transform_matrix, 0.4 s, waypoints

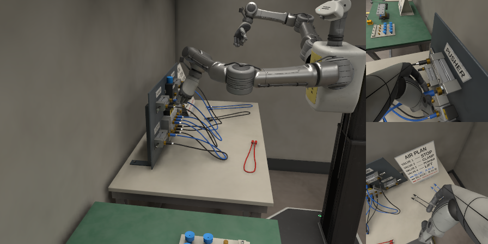R 464 -496 464, -14 74 -66, 60 -47 -65, 11, tips 17 31 122, 18 71 123, 7 47 80, -11 43 71. L 756 91 270, 50 -37 -79, 0 -91 42, 0, tips 18 -39 121, 19 -62 123, 7 -49 67, -11 -46 60. Base. Camera 472 1555 759, 16 -91 -37, -99 -17 0
right matrix: 0.787 0.602 -0.136 0.464 0.487 -0.470 0.736 -0.496 0.379 -0.645 -0.663 0.464; gripper: 0.011; thumb: 0.017 0.031 0.122; index: 0.018 0.071 0.123; middle: 0.007 0.047 0.080; ring: -0.011 0.043 0.071
left matrix: 0.868 0.000 0.496 0.756 0.210 -0.906 -0.367 0.091 0.449 0.422 -0.787 0.270; gripper: 0.000; thumb: 0.018 -0.039 0.121; index: 0.019 -0.062 0.123; middle: 0.007 -0.049 0.067; ring: -0.011 -0.046 0.060
base: 0.000 0.000 0.000

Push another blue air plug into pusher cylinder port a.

right gripper: 0.012; thumb: 0.016 0.031 0.122; middle: 0.006 0.047 0.079
left matrix: 0.868 -0.001 0.496 0.757 0.209 -0.906 -0.367 0.091 0.450 0.422 -0.787 0.271; thumb: 0.020 -0.064 0.109; index: 0.025 -0.037 0.106
